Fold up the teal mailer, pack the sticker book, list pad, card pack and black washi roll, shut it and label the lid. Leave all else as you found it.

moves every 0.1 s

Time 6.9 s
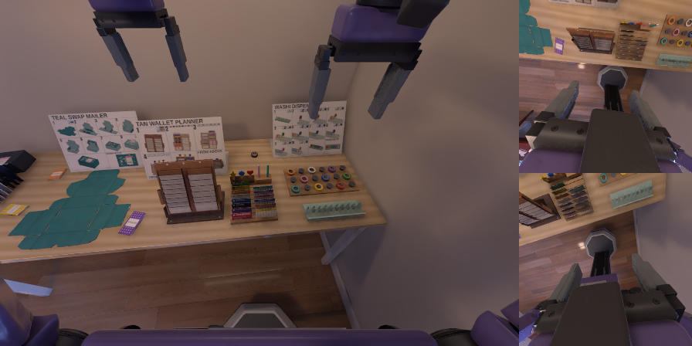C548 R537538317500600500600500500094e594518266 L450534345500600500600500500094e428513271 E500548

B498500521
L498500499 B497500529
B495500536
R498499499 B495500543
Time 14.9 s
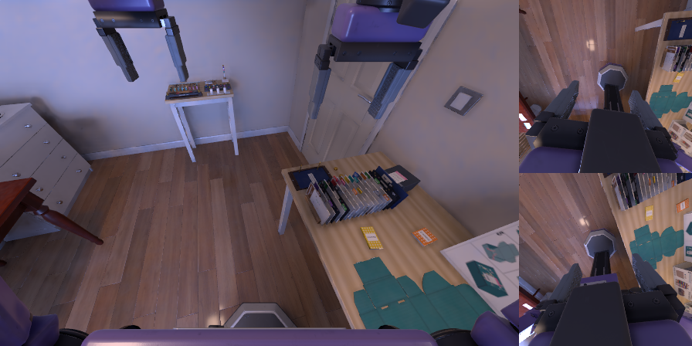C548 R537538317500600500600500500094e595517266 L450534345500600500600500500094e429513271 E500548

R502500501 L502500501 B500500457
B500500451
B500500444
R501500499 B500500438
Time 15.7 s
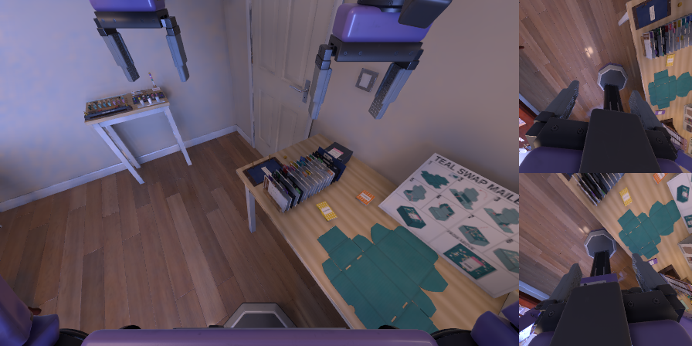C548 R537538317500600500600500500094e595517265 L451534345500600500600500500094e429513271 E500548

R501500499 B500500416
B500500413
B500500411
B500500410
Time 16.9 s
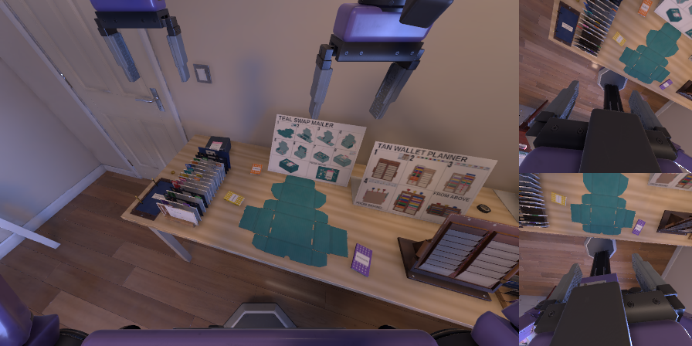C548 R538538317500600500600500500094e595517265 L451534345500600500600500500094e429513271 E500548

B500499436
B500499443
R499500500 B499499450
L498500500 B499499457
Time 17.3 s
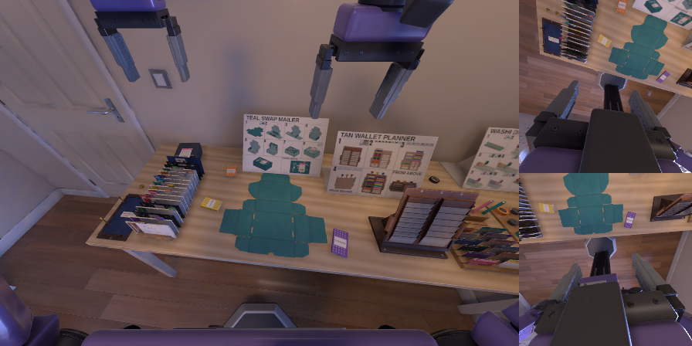C548 R538538317500600500600500500094e595517265 L451534345500600500600500500094e429513271 E500548

B500499463
B500499471
R499500501 L499500500 B500499479
B500499488
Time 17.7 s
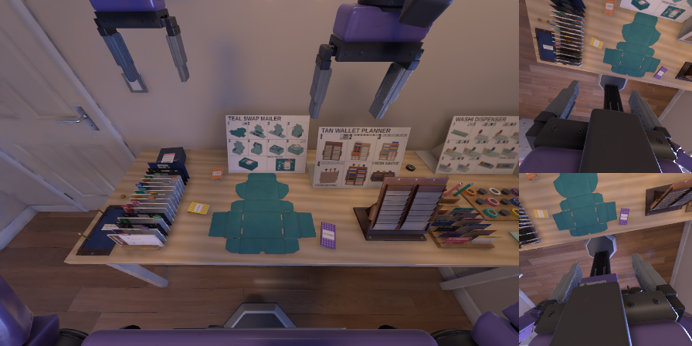C548 R538538317500600500600500500094e594517265 L451534345500600500600500500094e429513271 E500548

R498500500 L498500499
hold
hold
hold
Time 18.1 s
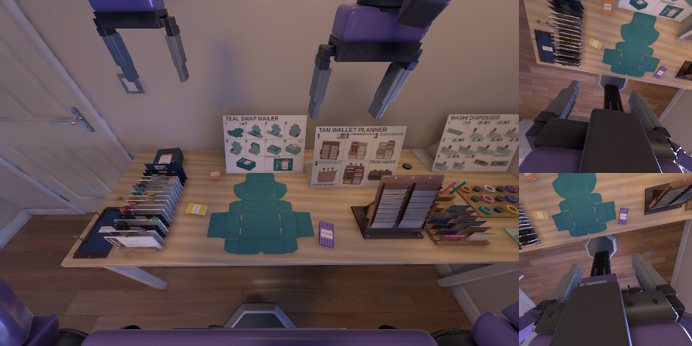C548 R537538317500600500600500500094e595517266 L450534345500600500600500500094e429513271 E500548

hold
hold
B500500500
R500503503
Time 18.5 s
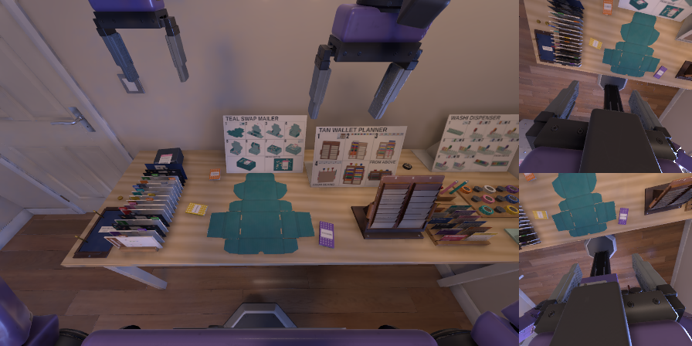C548 R537538317500600500600500500094e594517266 L450534345500600500600500500094e428513271 E500548

R500509508
R501518516499501500500
R502529525498501500500e503515522
R503541534497501500500e504522529
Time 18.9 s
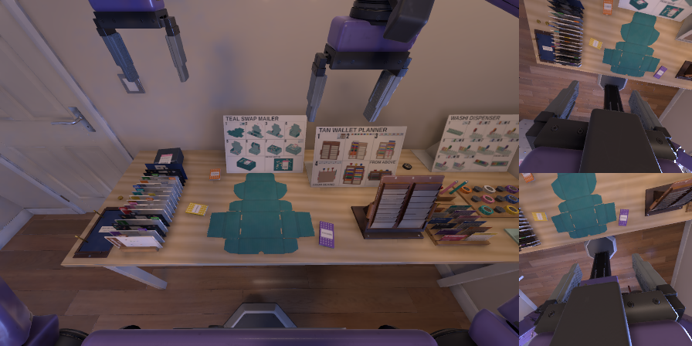C548 R538542320500600499600500499094e595519269 L450534345500600500600500500094e429513271 E500548

R504553542497501500500e506530535
R504565547497501501500e507537539
R505577550498502501500e508545540
R505588550e509552540
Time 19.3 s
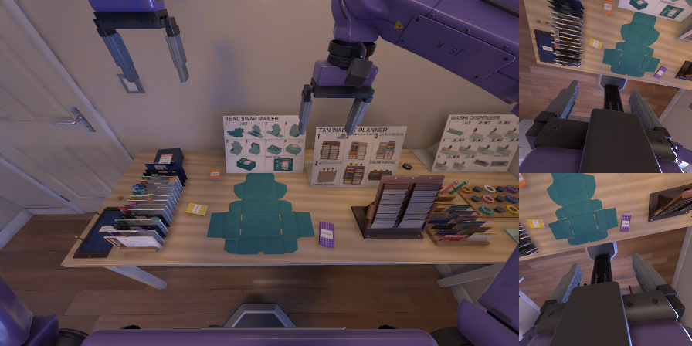C548 R539560333500600496600500498094e597529280 L450534345500600500600500500094e429513271 E500548

R507597548e510559538
R508605545500501501500e510564535
R509610540501500501500e510568530
R510612534e510569523
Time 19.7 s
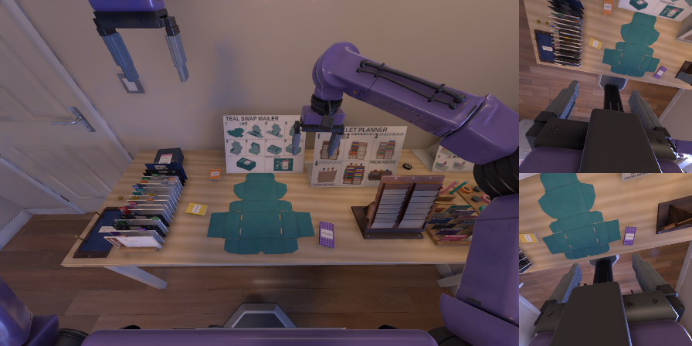C548 R541590348499600494600501497094e599547291 L450534345500600500600500500094e429513271 E500548

R511611527502499500500e510569516
R512607519503499500500e510567510
R512601512503498500500e510562504
R512592507504498500500e508556499
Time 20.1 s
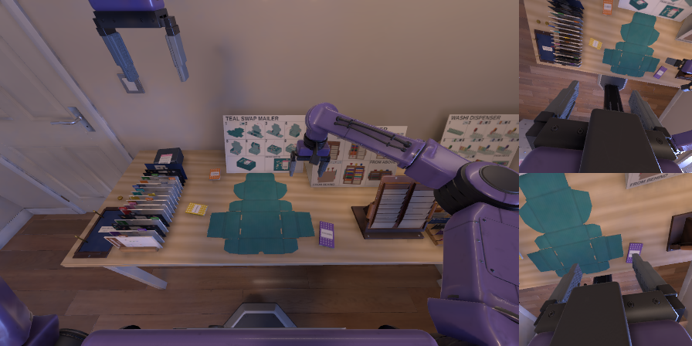C548 R544623355499600496600501498094e602567295 L450534345500600500600500500094e429513271 E500548

R511580502504498499500e508550496
R510567499503498499500e507543494
R508552498503498499500e505533494
R506537497e504523495
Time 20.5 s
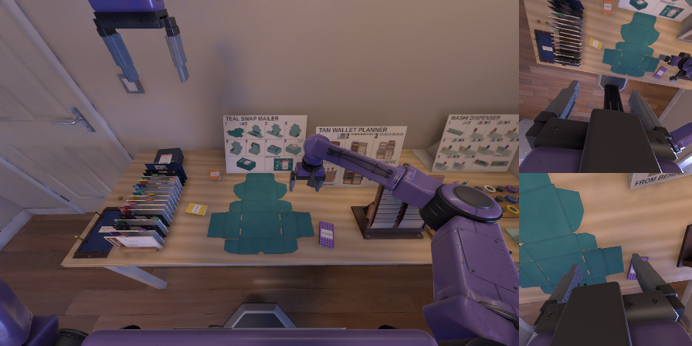C548 R547645355500600499600500500094e604581294 L450534345500600500600500500094e428513271 E500548

R503522498
hold
hold
hold
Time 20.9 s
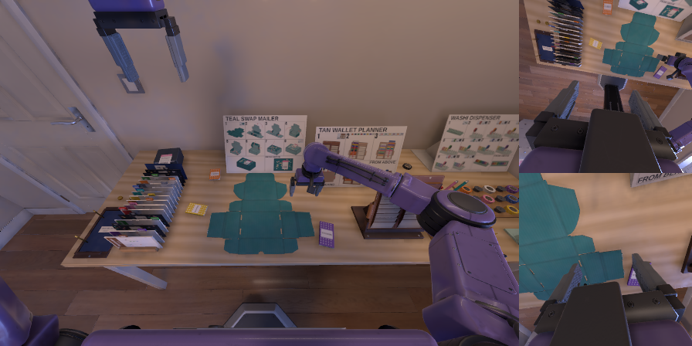C548 R548651355500600500600500500094e604584294 L450534345500600500600500500094e429513271 E500548

hold
hold
L500505502499500500500
L499516506498499501500
L499533512495498502500e494511515
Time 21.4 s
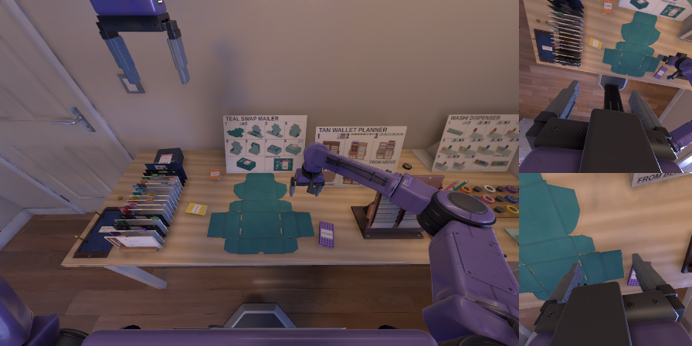C548 R548651355500600500600500500094e604584294 L450536345500600499600500500094e428513272 E500548

L499553519493497503500e489518524
L499574524491497504500e485527532
L500593526490497505500e481535538
L501608524490498506500e478544541
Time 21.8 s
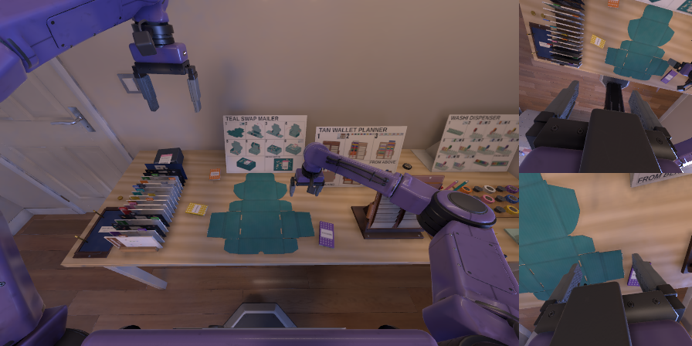C548 R548651355500600500600500500094e604584293 L450558352495599489600505503094e425520280 E500548

L502620520491499506500e475553542
L504627515494501505500e473560540
L507630510e472567536
L510628505500502501500e471571529
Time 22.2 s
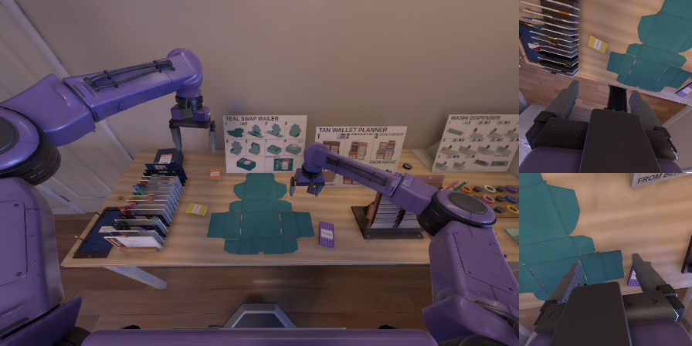C548 R548651355500600500600500500094e604584293 L451596357490598482599511502094e418537292 E500548

L512621500504502499500e471573523
L514612497507503497500e471573515
L515599494509502495500e472568507
L514586493510502494500e474564501
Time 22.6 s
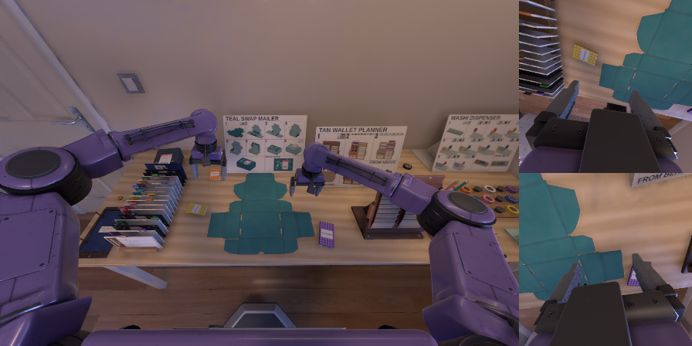C548 R548651355500600500600500500094e604584293 L455630356492599487600509500094e410558298 E500548

L513571494510501493500e477555496
L511557495510500493500e480547494
L509542496509500494500e485536492
L507529497507500495500e488527493
